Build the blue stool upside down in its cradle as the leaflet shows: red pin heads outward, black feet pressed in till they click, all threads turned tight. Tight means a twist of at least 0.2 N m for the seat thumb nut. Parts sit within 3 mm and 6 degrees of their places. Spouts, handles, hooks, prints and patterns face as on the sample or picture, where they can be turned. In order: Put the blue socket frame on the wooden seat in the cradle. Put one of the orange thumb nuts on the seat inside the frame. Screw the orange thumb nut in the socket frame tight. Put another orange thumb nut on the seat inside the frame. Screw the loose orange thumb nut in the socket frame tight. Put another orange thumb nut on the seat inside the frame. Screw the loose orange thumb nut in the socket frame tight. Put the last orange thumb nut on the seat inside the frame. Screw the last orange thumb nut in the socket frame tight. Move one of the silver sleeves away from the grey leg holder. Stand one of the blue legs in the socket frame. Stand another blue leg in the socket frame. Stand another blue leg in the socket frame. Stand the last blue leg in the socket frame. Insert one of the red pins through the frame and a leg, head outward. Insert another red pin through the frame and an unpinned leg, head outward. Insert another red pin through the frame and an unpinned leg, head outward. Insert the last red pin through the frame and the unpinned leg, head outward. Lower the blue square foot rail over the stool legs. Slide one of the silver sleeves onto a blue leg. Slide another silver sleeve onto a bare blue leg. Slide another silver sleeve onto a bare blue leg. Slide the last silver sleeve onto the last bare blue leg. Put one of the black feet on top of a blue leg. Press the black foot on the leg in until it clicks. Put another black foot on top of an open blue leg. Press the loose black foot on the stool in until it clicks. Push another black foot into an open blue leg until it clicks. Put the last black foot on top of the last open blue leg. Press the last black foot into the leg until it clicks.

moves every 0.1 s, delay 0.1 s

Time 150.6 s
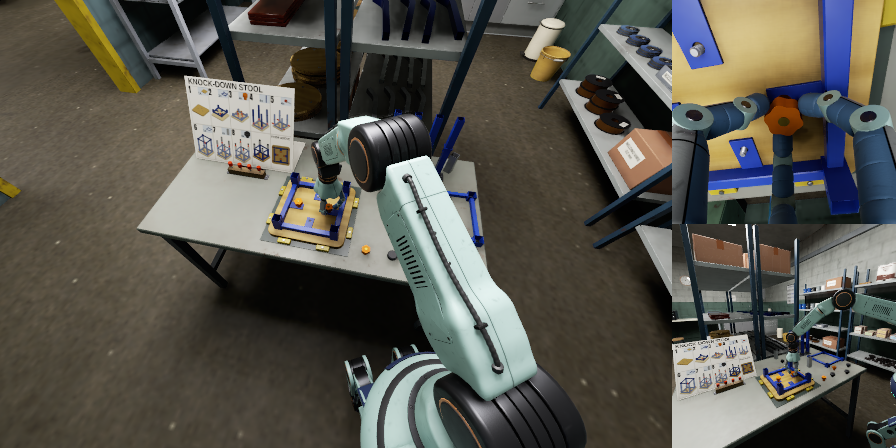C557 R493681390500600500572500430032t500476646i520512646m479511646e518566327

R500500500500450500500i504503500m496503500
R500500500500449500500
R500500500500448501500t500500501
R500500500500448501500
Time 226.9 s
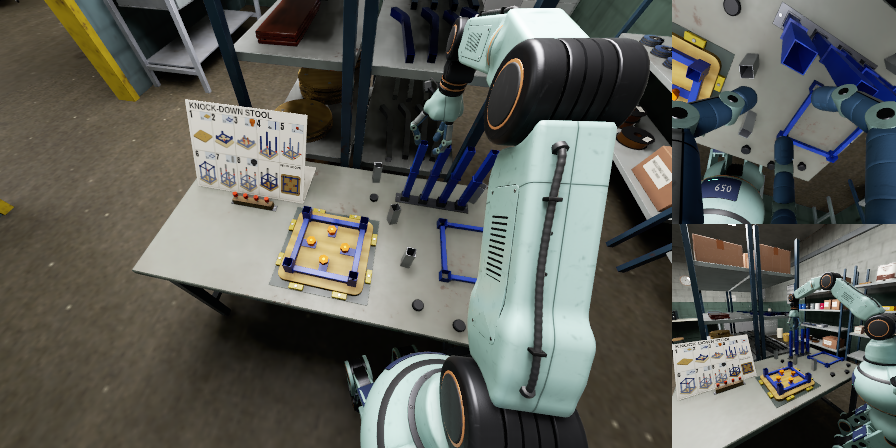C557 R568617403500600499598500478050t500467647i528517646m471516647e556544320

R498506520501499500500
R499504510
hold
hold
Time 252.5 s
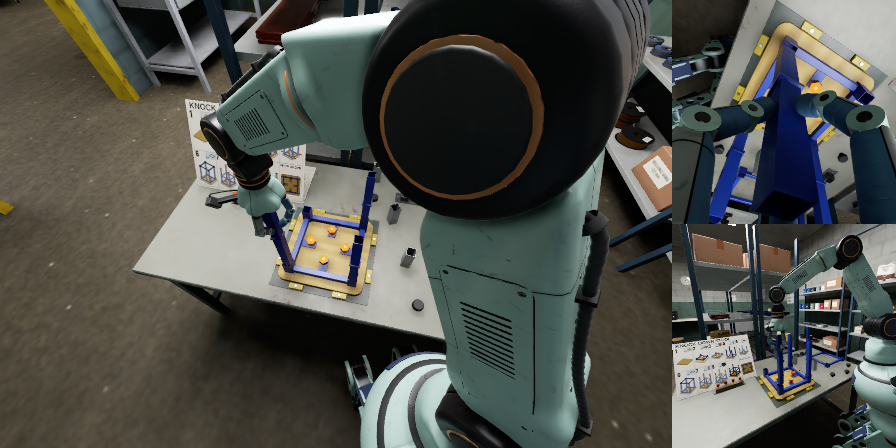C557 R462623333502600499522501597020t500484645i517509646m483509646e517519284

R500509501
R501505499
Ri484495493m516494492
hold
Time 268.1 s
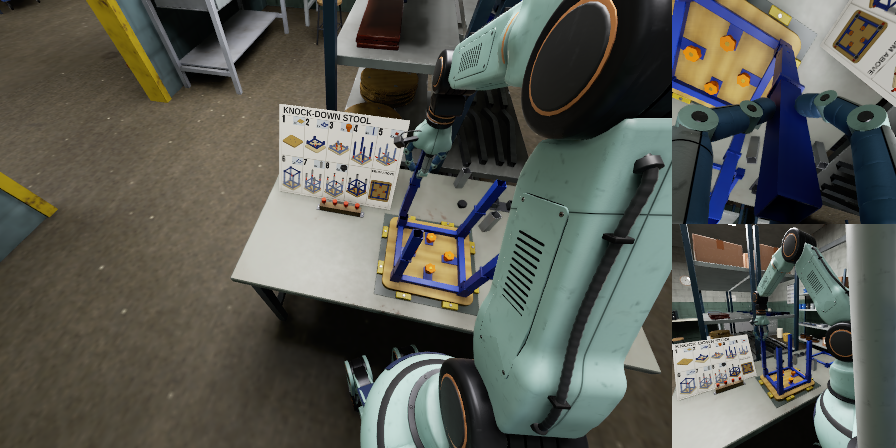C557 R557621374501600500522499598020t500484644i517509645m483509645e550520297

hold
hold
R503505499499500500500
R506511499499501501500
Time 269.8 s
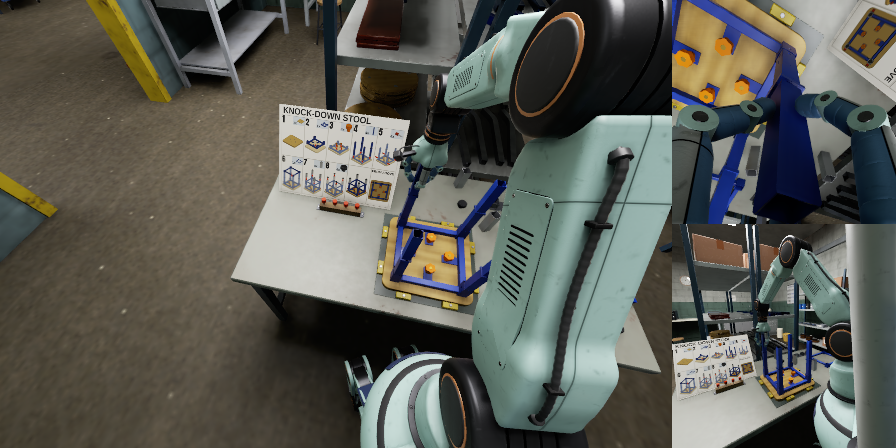C557 R558634374500600499523501597020t500484644i517509645m483509645e551524302

R500513500
R500508499
hold
hold
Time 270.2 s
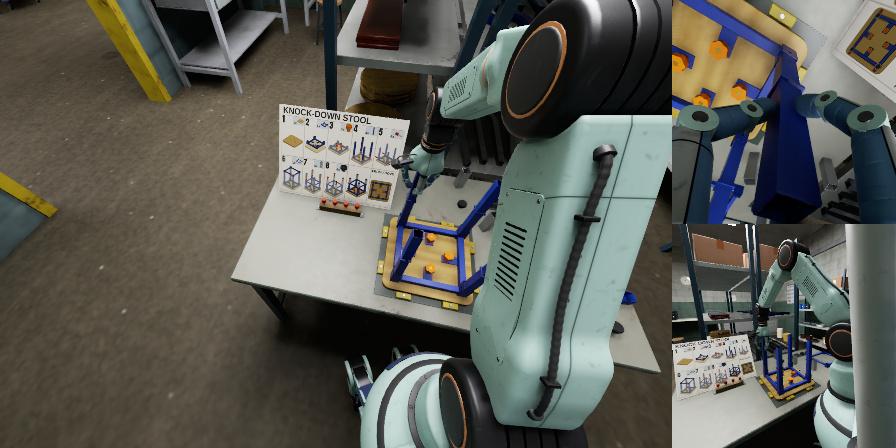C557 R558638374500600499522501597020t500484644i517509645m483509645e551526304

Rt500504499i488497495m512497495
Rt500501499i496499498m504499498
Rt500499500i501500500m499500500
R500497500t500497500i502501500m497501500
R500487500t500495500i504502500m496502500
R500474500t500491501i506505500m494505500
R500460500t500491502m495504501
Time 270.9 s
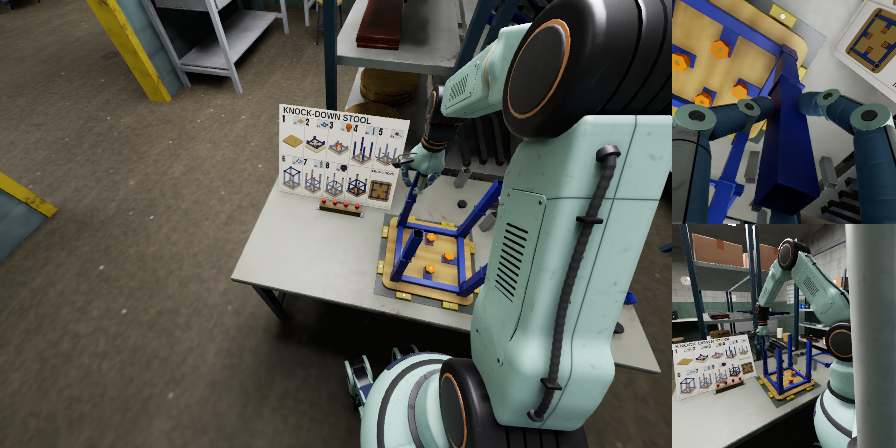C557 R558634374500600499523501597028t500480644i520510646m479511645e551524301

R498452501500499500500i504503501
R488456506500498500500t500497501
R475466513501497501500t500498501
R463489518502494501500
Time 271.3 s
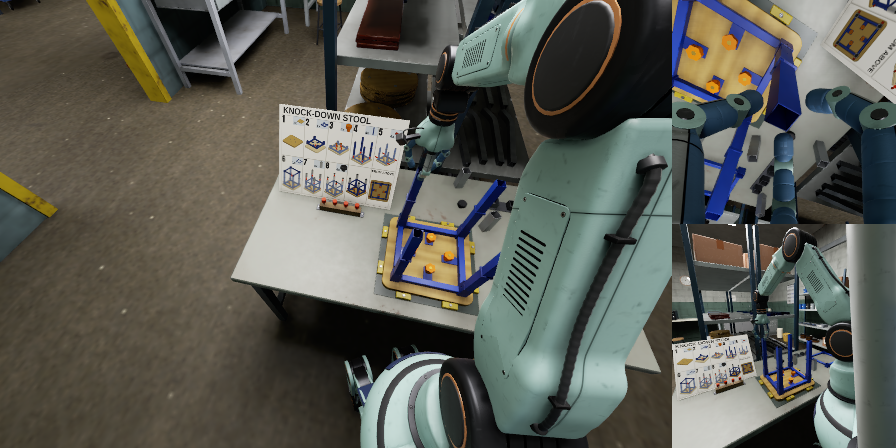C557 R555616376500600500521500598041t500472646i525514646m475514646e549520296

R455509520504492501500t500499500
R454523519505491501500
R456529516505491501500
R458534513505490501500
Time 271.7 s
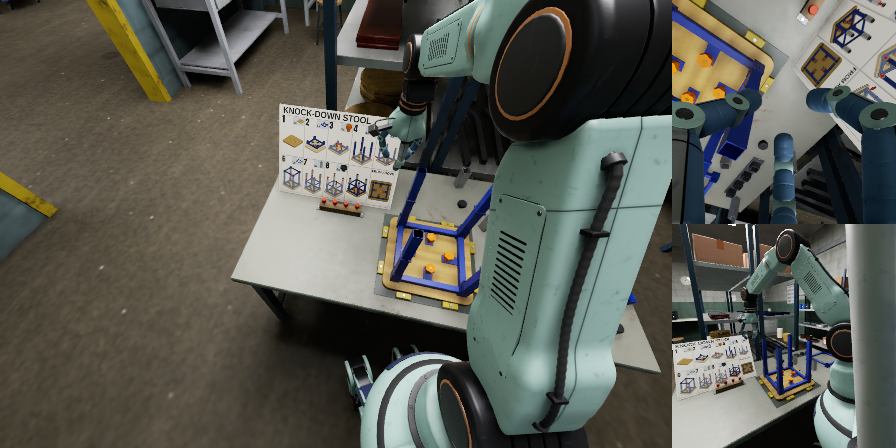C557 R536620384498600505509495599042t500471646i525514647m475514646e542524302

R460537511505490501500
R462540509505491501500
R464542508505491501500
R464543508506491501500
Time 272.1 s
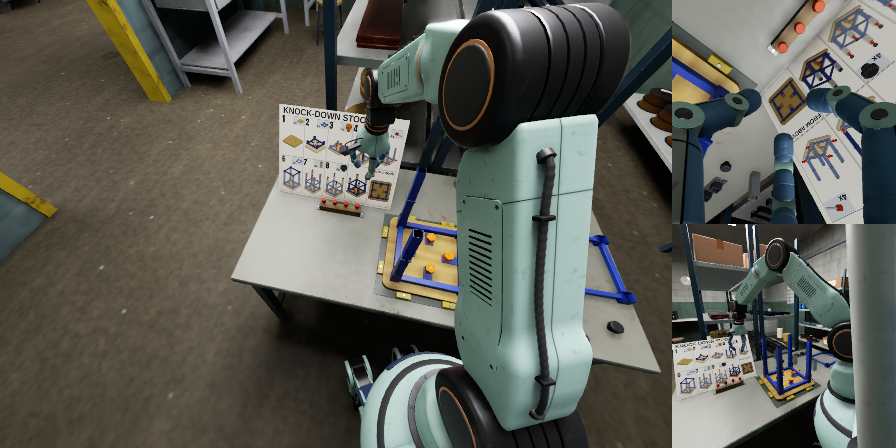C557 R519636389497599512495488599042t500471646i525514647m475514646e535532309

R465543508506491501500
R465543508505491500500
R465543509505491500500
R466540510506491500500
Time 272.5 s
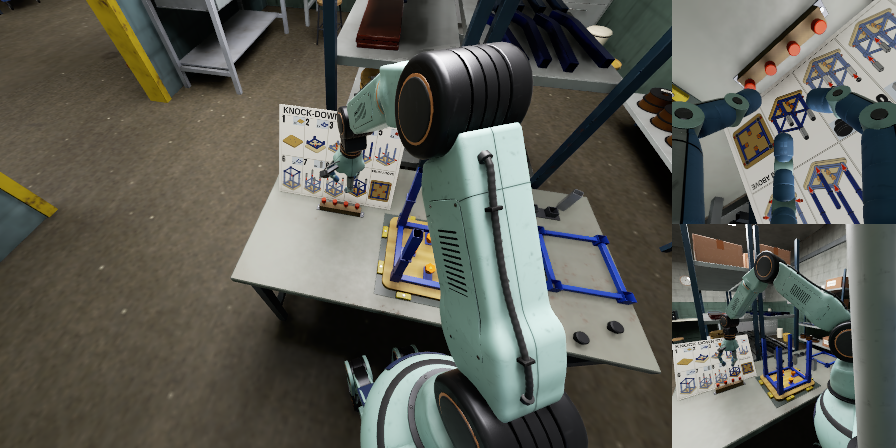C557 R503655393494598518482481596042t500471646i525514647m475514646e527543317

R468536510506492500500
R474528508504494500500
R482520507502496500500
R491510504
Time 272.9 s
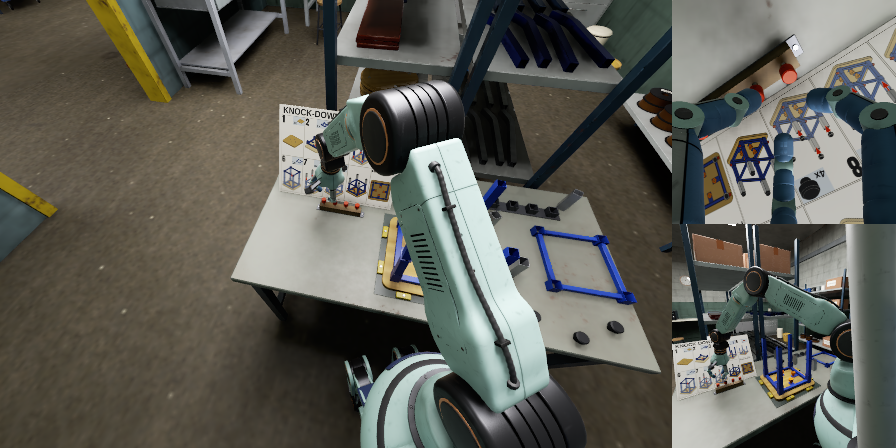C557 R491669397493597523471476593042t500471646i525514647m475514646e520553321

hold
R500499500501500500500
hold
hold
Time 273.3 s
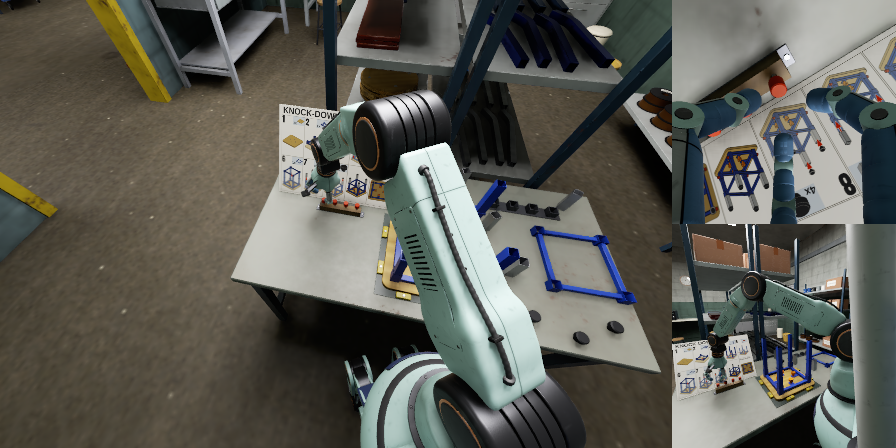C557 R489670398493597524471475592042t500471646i525514647m475514646e519554321

R499510500t500501500
R498520499500500501500t500506498i492495497m508496497
R498523499t500503500i497499500m502499500
R499519500t500508497i489494496m511494496
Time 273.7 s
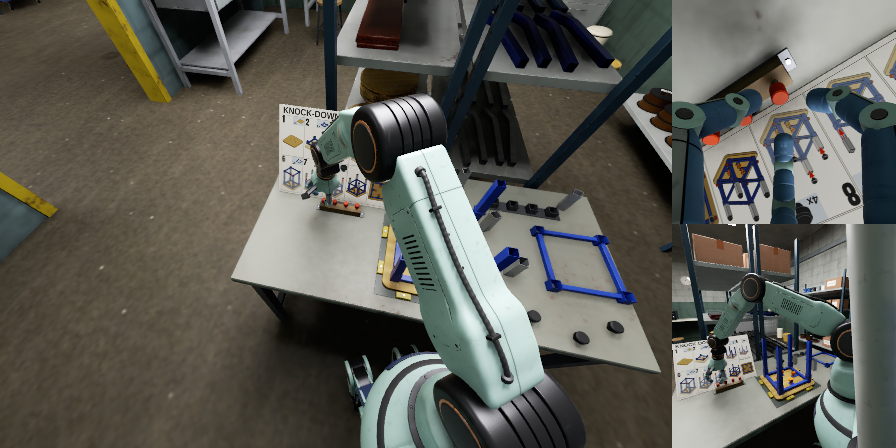C557 R488676398492597524471474592035t500474646i522512645m479512645e518558323

R500511500t500498501i501501501m498501501
Rt500506498i492495497m508496497
Rt500497502i505503502m495503502
hold
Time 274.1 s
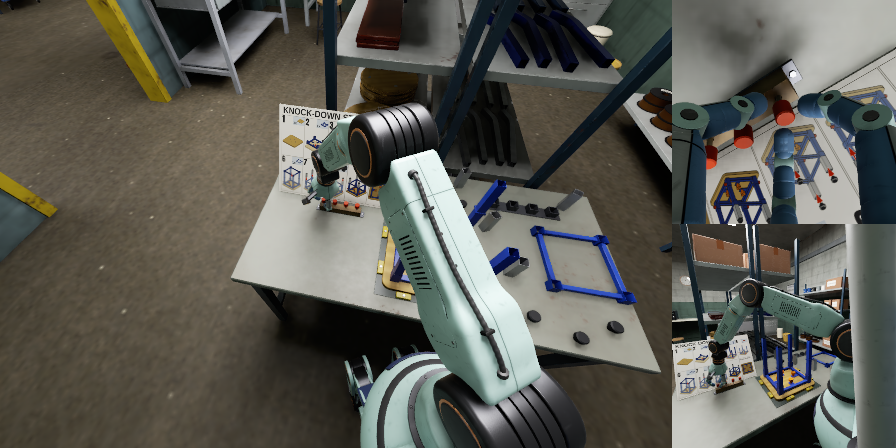C557 R488680398492597524471474592025t500478645i517510644m483510644e518560324

Rt500502502i499500503m500500503
Rt500511500i492495501m508496501
Rt500511500m509495500
Rt500509497i489494495m510494495
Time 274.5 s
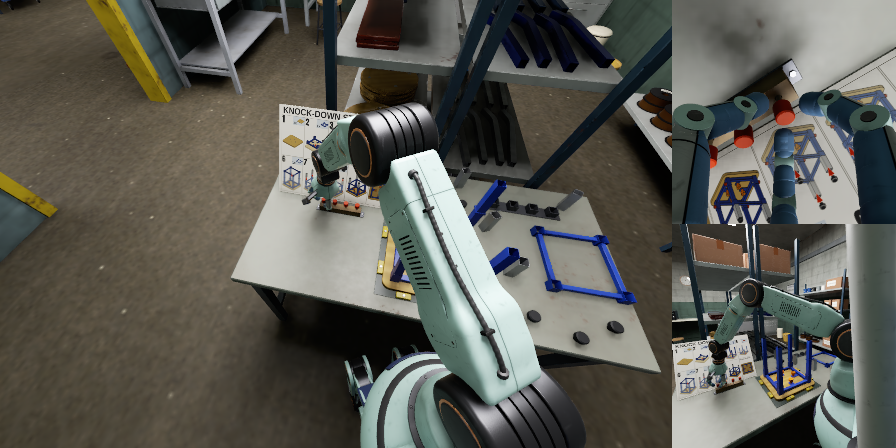C557 R488680398492597524471474592020t500483647i516509647m484510647e518560324

Rt500502500i497498500m503498500
Rt500506497i492496496m507496496
Rt500513494i484491491m516491491
Rt500520489i475486482m525486483
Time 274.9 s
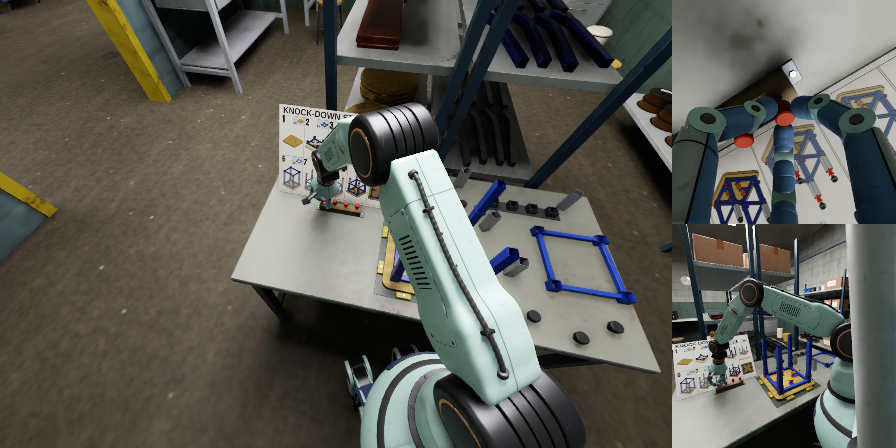C557 R488680398492597524471474592013t500486646i513507646m487507646e518560324

R500498500t500517490i477487484m522488485
R500488500t500516491i479488485m521489486
R500477500t500515492i480489487m520489488
R500468499500498496500t500514492
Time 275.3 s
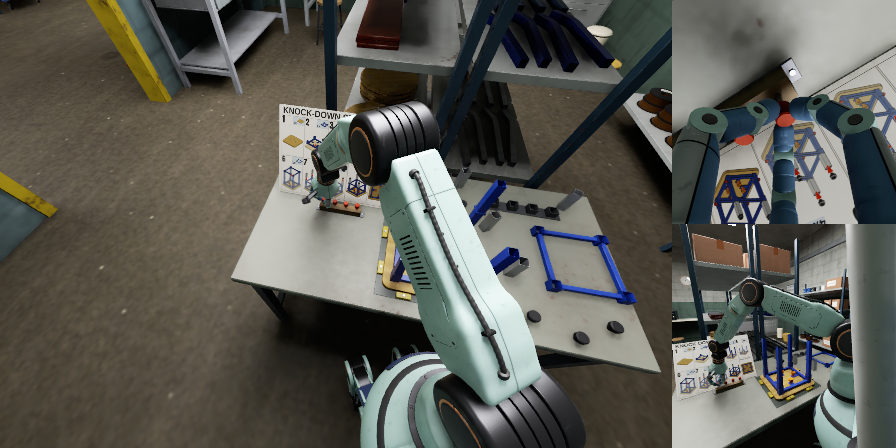C557 R488676398492597524471474592011t500488645i512506646m488507646e519557322

R500464497499497492500m519490488
R503468491498495488500
R507474484497494485500t500513493i481489488
R510481479496493484500
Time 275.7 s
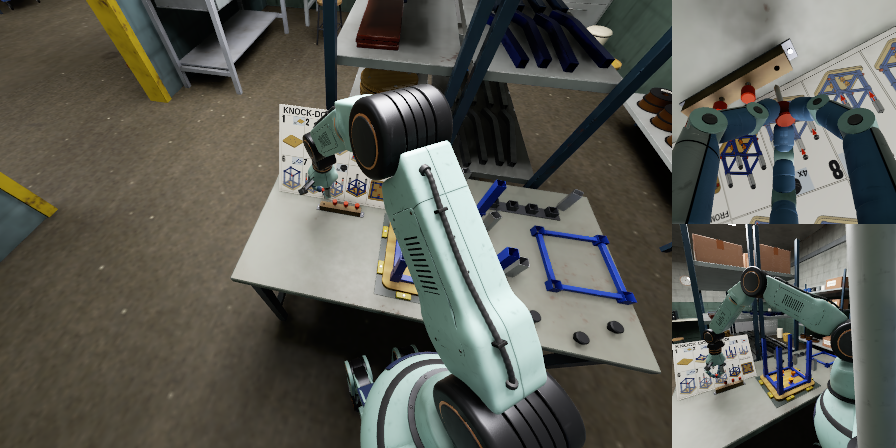C557 R490662395503597523462480591011t500488645i512507646m488507646e517549317

R511486476495493483500
R512492473495493483500i481490488
R513495472494493483500
R514499471493493484500
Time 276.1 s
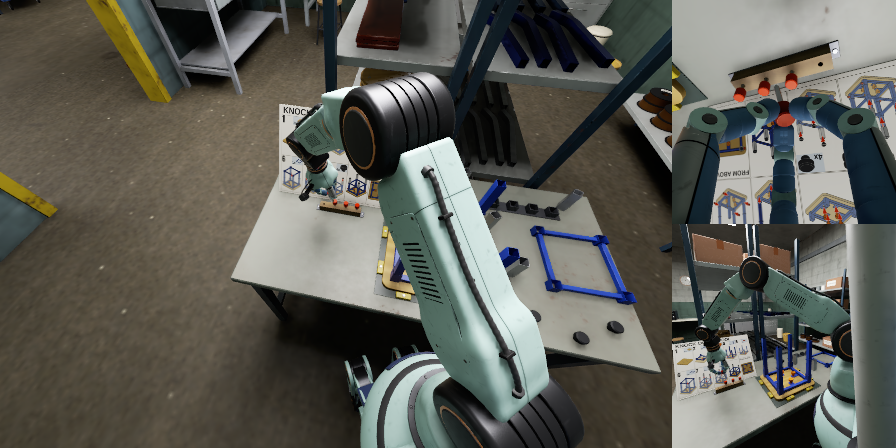C557 R495657384525595518450497587011t500487645i512506646m488507646e514545313

R514502472493493484500
R514505473493494484500
R514507473492494484500
R514509474491494484500
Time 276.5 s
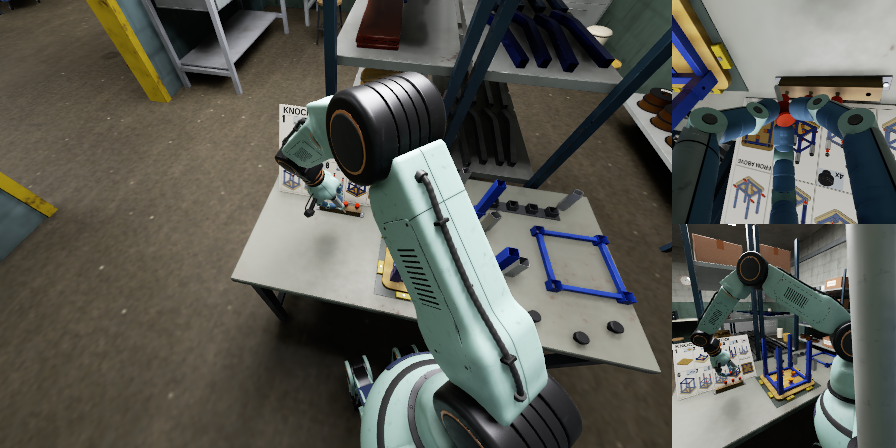C557 R502657372545588512444518581011t500487645i512507646m488507646e510545311

R515510474491495485500
R514511474491495485500
R514512474490495485500
R514514475490496485500
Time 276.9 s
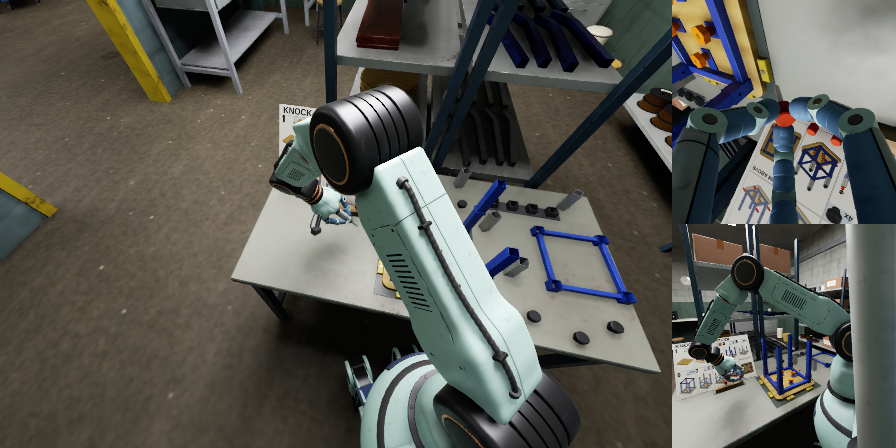C557 R509662360563577505444541572011t500487645i512507646m488507646e505550311

R515514475489496485500
R514514476489496485500
R514515476489497486500
R514516476488498486500
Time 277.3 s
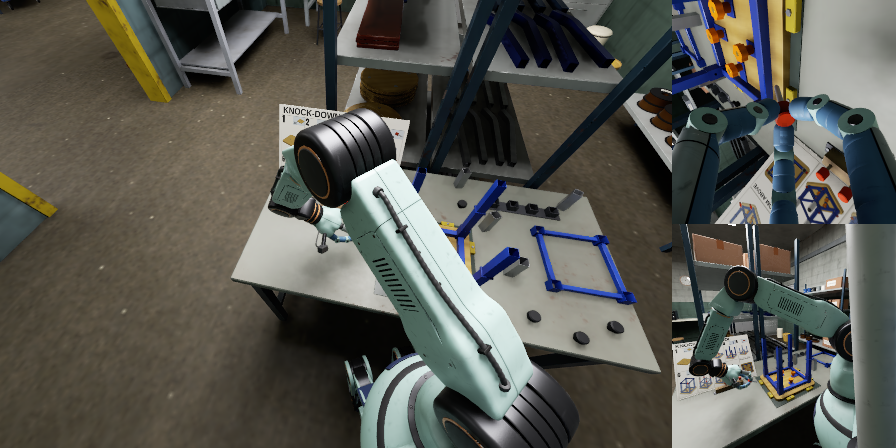C557 R515667349579561498452564560011t500487645i512507646m488507646e499560313

R514516476488498486500
R514516476488498487500
R514516476487498487500
R513515478488499487500
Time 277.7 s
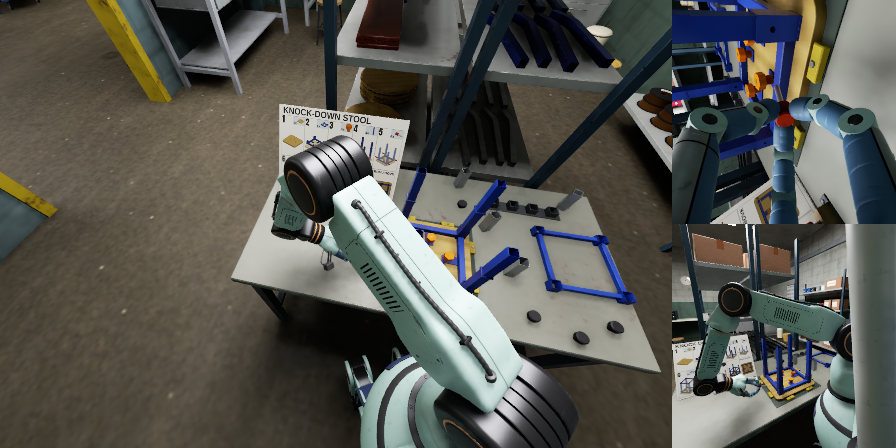C557 R522674338590543491465582545011t500487645i512507646m488507646e494572315

R512515479489500488500
R510512483491500491500
R507508489494500494500m519491488
R504504494497501497500
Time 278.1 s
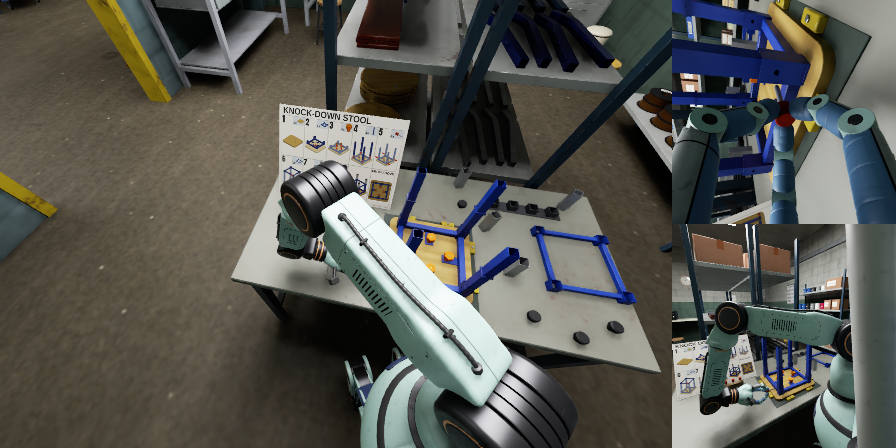C557 R527679330595527487479592532011t500487645i512507646m488507646e491583316

hold
hold
hold
R502501500500501499500
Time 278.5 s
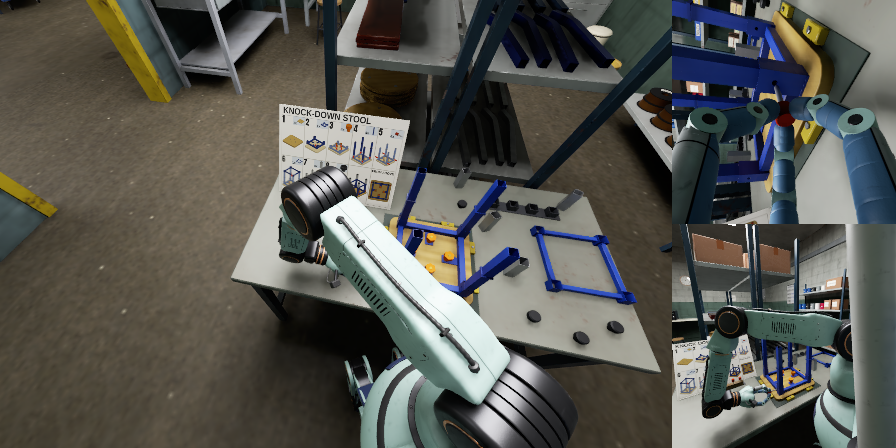C557 R527680329596525485480593530011t500488645i512507646m488507646e491584316

R504501500499501498500
R507501500499501498500
R507500499
R505500498
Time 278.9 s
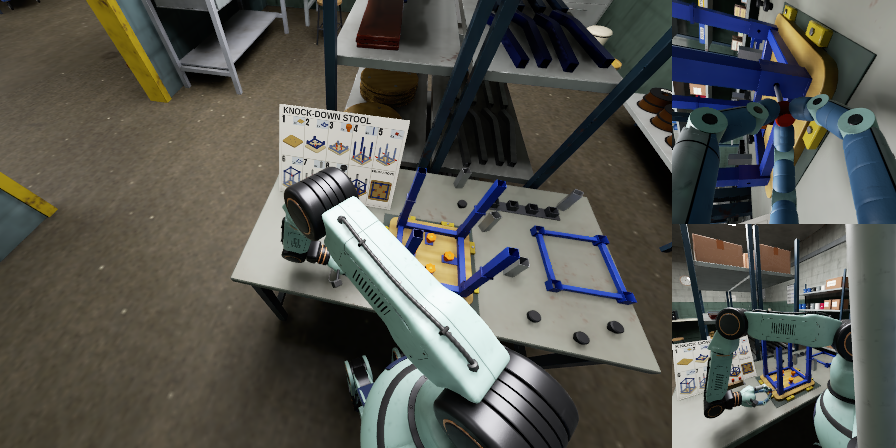C557 R530680329596523484483594530011t500488645i512507646m488507646e493585317

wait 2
R501500500
R502500500
R509500498
R517500496
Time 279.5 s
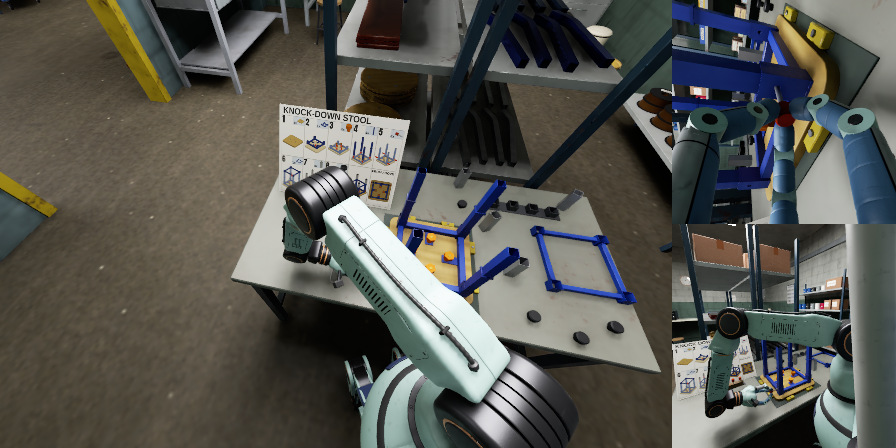C557 R530680329596523484483594530011t500488645i512507646m488507646e493585318

R518500496
R516500497
R514500497
R512500497
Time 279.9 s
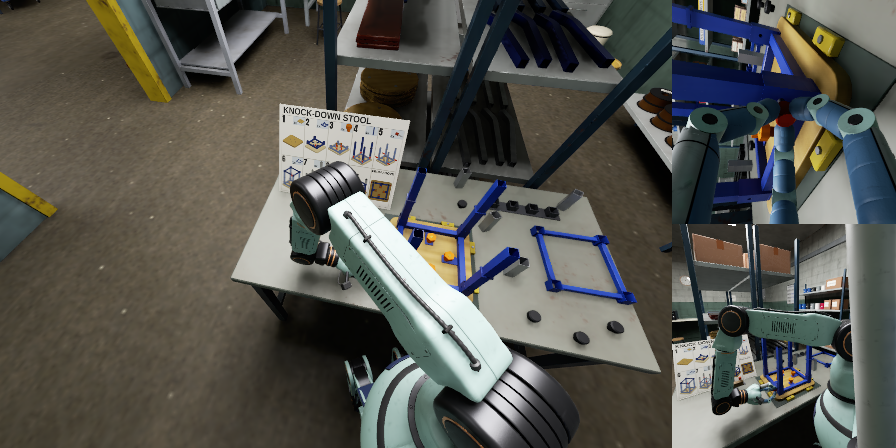C557 R537680327596523484483594530011t500488645i512507646m488507645e496583319

R508500498
Ri480490487m520490488
Rt500514493i478489486m520489487
hold
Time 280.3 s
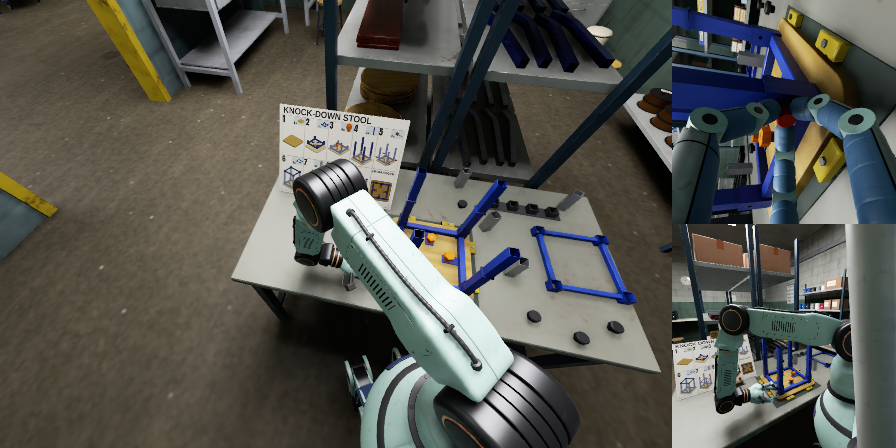C557 R539680327596523484483594530011t500488645i512507646m488508645e496583320

Rt500514492i478488485m521489486
R506500499i478488486m521489487
R507500499
hold
R506500500
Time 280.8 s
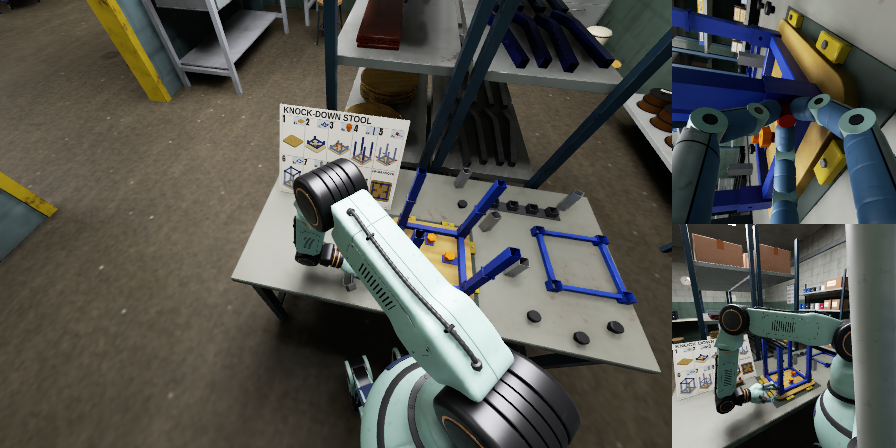C557 R539680327596523484483594530011t500489645i512507646m489508645e497583320

hold
Ri477488485m521488486
Rt500510494i482491489m516491490
R503500500t500504498i493497497m506497497
R500500500t500499500i501500500m499501500
Rt500497500i502501500m497501500
R499499501t500495500i504502500m496502500
R489500503500500501500t500488501i509505500m491505501
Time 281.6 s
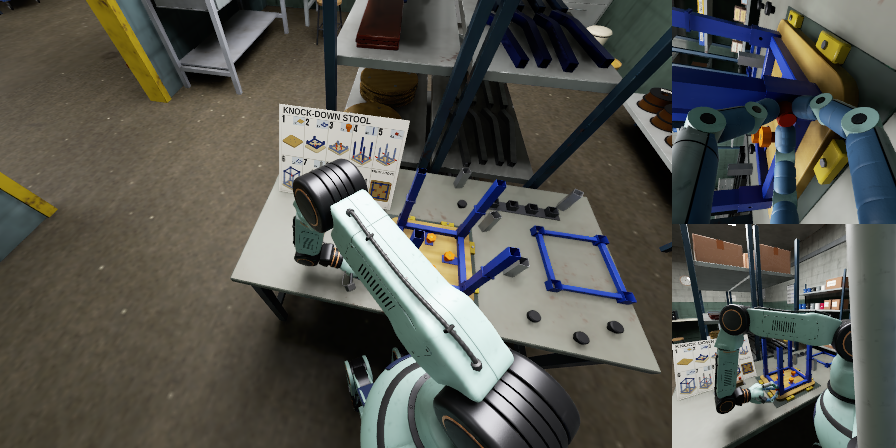C557 R539680327596523484483594530016t500486645i515509646m486509645e496583320

R477500506502500502500i509505500m492504501
R470498511506501506500i505503500m494502501
R468494517511503511500
R470491522513504513500
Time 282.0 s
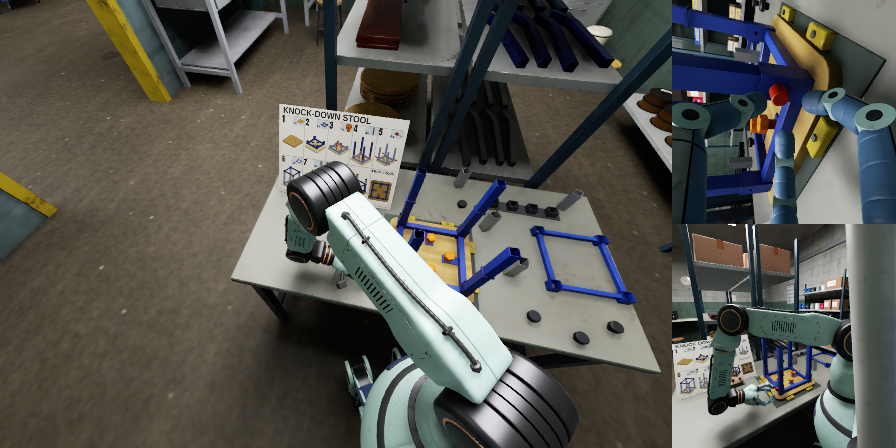C557 R529679330594530484477591536035t500475646i523513646m478513646e494579317

R472489526513505513500
R475489529513506513500
R477488531512506514500
R480489532512506514500
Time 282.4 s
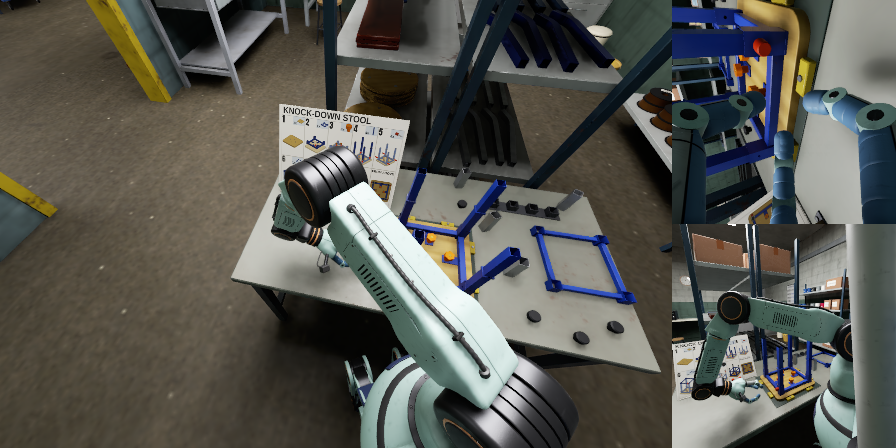C557 R517675342585551485464576555035t500475646i523513646m478513647e496570316

R482489533512507513500
R483490535511507513500
R485491536511507514500
R487492536511508514500
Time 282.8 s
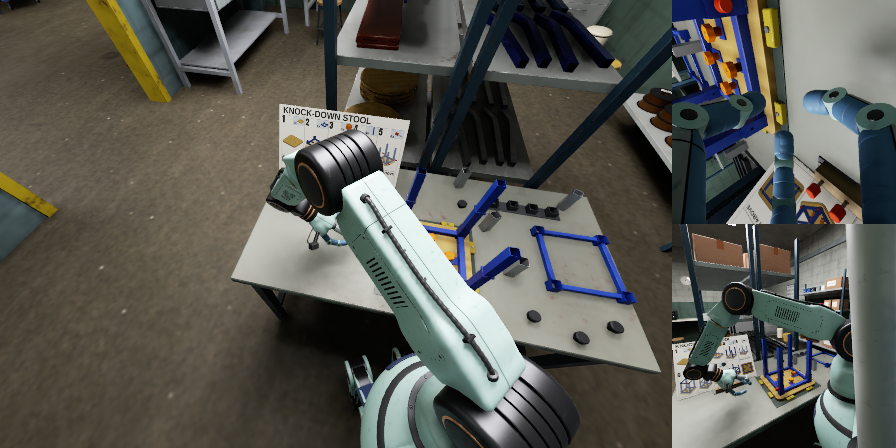C557 R508671357571569487457557570035t500475646i523513646m478513647e501565317

R488493537510509514500
R490495537509509514500
R491496538509510514500
R492497539509510514500
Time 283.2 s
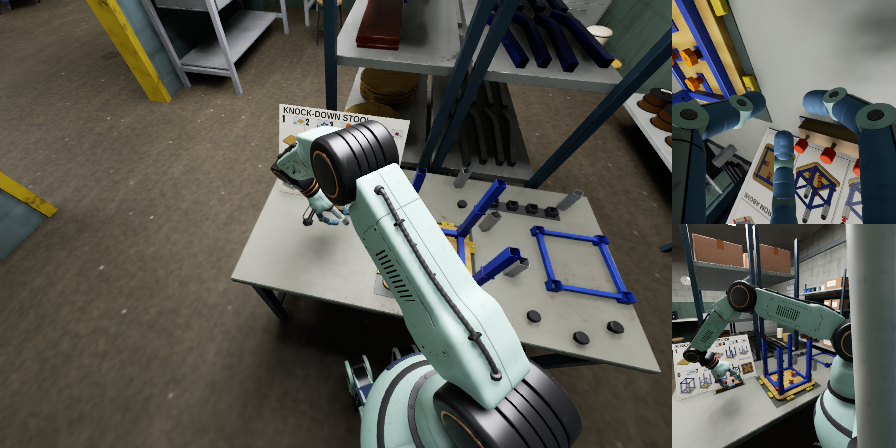C557 R503669373554584490458537583035t500475646i523513646m478513647e507565321

R493500539508510514500
R494502537507510513500
R495504535506510513500
R497505527505507510500
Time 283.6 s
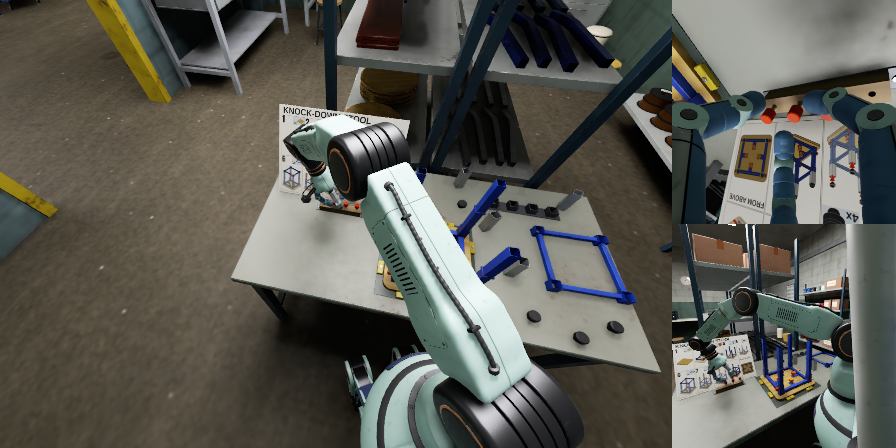C557 R500669390535594493467519592035t500475646i523513646m478513647e512571326

R499505519503505507500
R499503509502503504500
hold
hold
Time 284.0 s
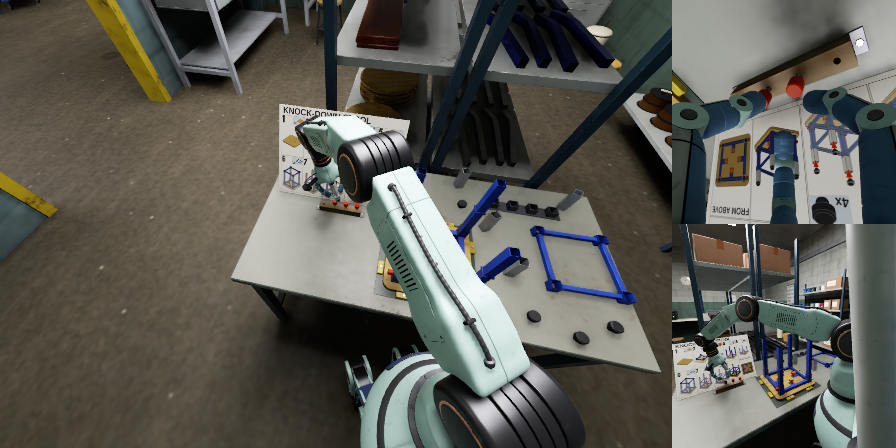C557 R499670396526597495472513595035t500475646i523513646m478513647e514574327

R500500500
hold
R500502500
R498510499
R497519498
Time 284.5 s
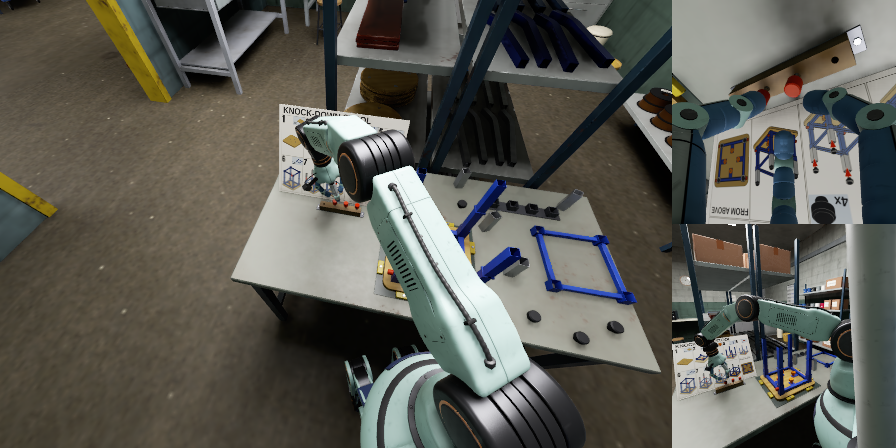C557 R499671397525597495472513595035t500475646i523513646m478513647e514575328

R498521499
R499519500
R500511500
hold
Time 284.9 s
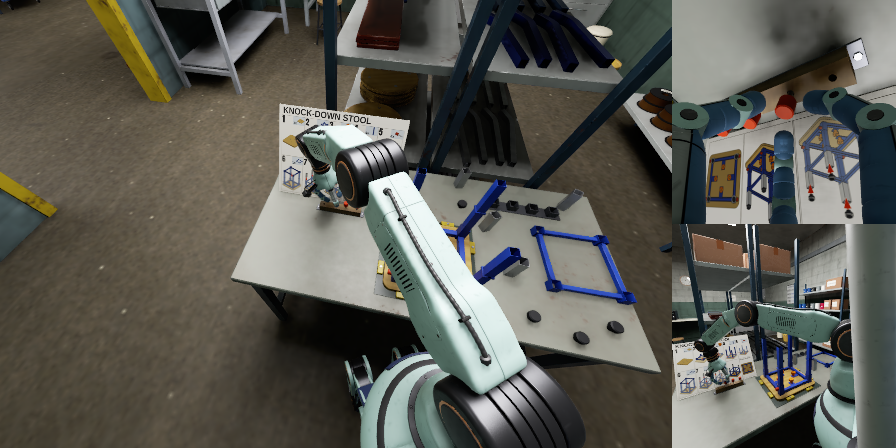C557 R498680396526597495472513595035t500475646i523513646m478513647e513580329

R500500500
hold
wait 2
Rt500511500i490494500m510494500
hold
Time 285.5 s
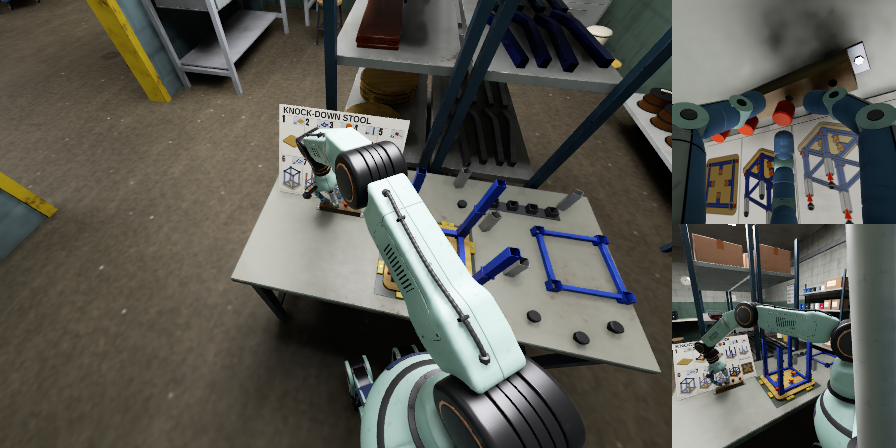C557 R498680396525597495472513595035t500475646i522513646m478513647e513580329

Rt500510500i490494500m510495500
Rt500507497i489494495m511494494
Rt500517491i478488486m522487485
Rt500520488i475486481m526485481
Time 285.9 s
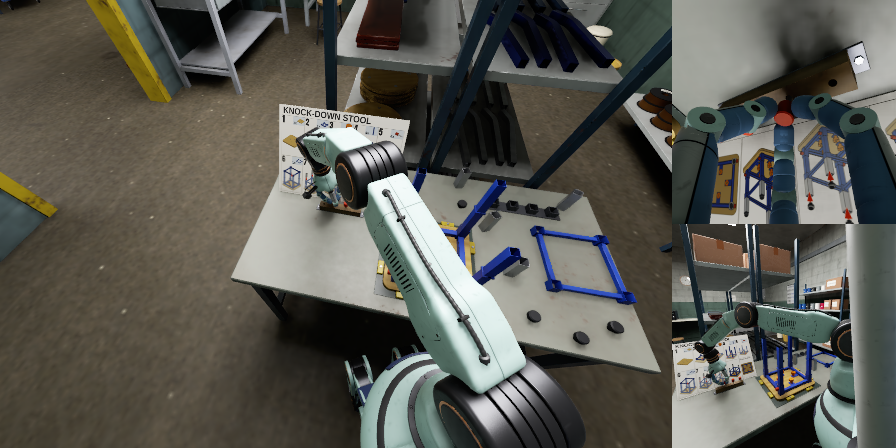C557 R498680396525597495472513595013t500486646i513507646m488507646e513580329

R500493500t500519489i476487483m524486483
R500481500i476487483
R500467497m524486482
R501455493499500500500i475487482
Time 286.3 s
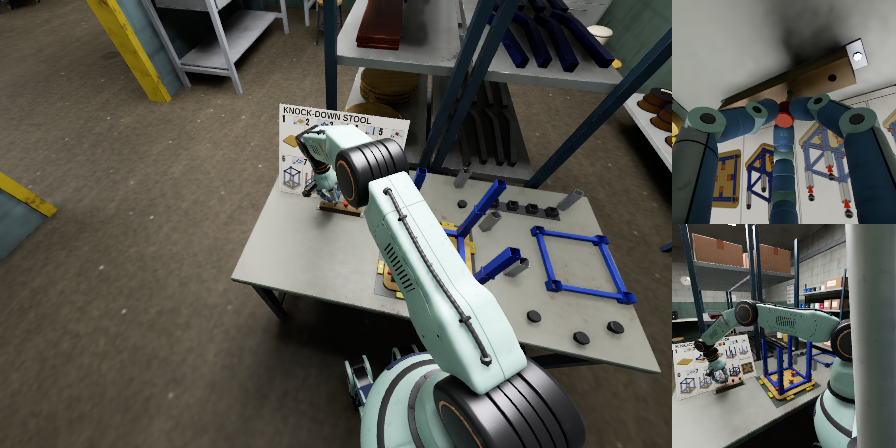C557 R498674396525597495472513595011t500487645i512506645m488506645e514574327

R504451485t500519489m525486482
R509455474
R516459466
R523463464
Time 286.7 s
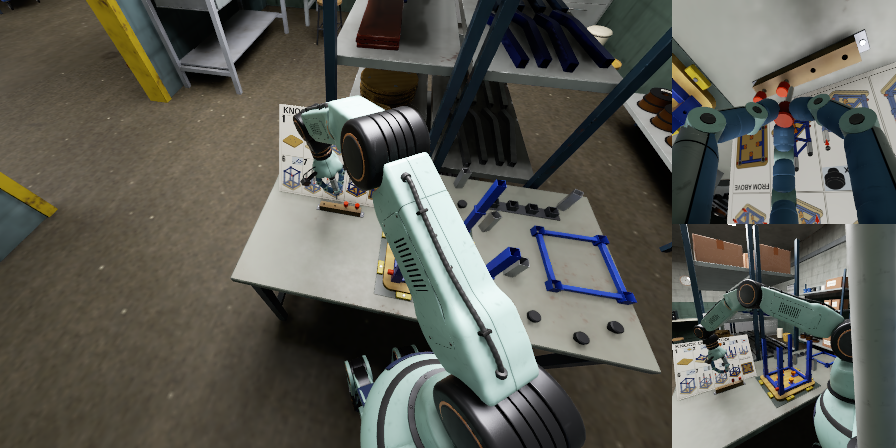C557 R501655388525597495471513595011t500487645i512507645m489507645e518552319

R530467466
R535469468
R539472471500500501500
R542473472500500503500
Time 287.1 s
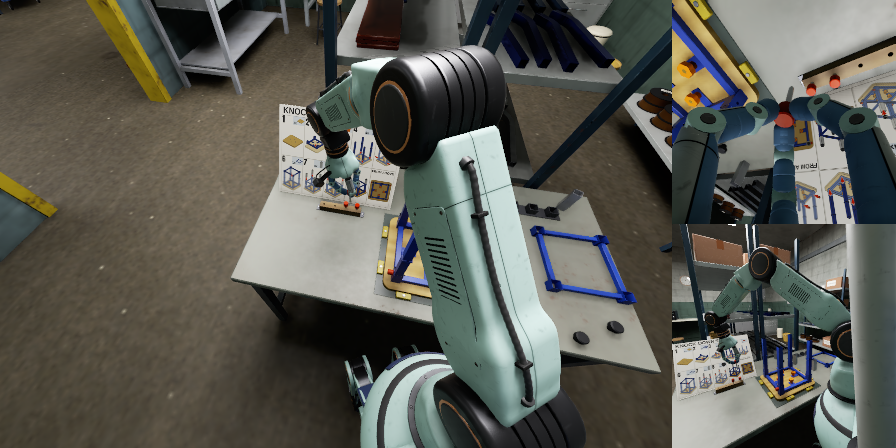C557 R514641373525597495471512595011t500487645i512507645m489507645e527531306

R544474474500501506500
R545476476501502511500
R547477478502502514500
R549477478502503515500
